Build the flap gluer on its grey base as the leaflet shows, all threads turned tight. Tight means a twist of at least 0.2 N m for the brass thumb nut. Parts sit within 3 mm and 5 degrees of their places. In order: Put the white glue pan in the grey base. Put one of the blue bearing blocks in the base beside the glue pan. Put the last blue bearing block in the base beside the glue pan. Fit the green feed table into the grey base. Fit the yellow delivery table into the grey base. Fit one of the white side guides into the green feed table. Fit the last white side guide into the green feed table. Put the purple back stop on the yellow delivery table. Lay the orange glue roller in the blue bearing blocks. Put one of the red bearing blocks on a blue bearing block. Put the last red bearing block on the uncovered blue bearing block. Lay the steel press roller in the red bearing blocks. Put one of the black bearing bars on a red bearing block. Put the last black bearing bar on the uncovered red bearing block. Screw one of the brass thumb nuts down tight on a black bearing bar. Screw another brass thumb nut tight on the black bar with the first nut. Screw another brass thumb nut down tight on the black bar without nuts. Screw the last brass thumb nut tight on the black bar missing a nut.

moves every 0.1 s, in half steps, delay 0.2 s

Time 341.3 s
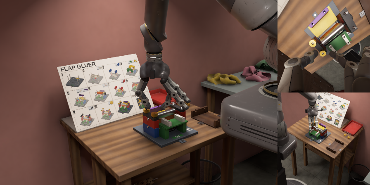C519 R514598517500600501599500486036t500469676i530623659m500529678r470619662e527468442

R560508613500438500500
R560518611501438502500r500505496
R562524610501438502500
R560528611500438500500
R558532610500438500500
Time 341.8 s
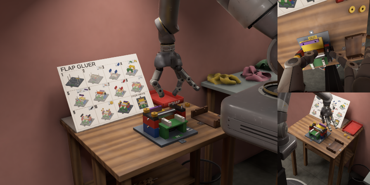C519 R531599548500600500592500540036t500469676i530624657m500529678r470621660e536473471

R559536609501438502500r500502498
R558540607501440502500
R557544604503442501500
R551550598504454503500
R544552585503468501500
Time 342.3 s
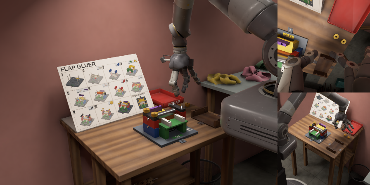C519 R547609578501600499553501585036t500469676i530624657m500529678r470623659e550489497

R531546561503482501500r500503497
R514536534503492501500
R502520512
hold
hold
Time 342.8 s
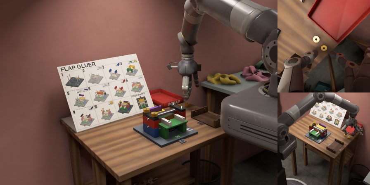C519 R557620595500600499533500594036t500469676i530624657m500529678r470623659e558504509

hold
R499512498
R501526497
R501536497
R499536498e491524505
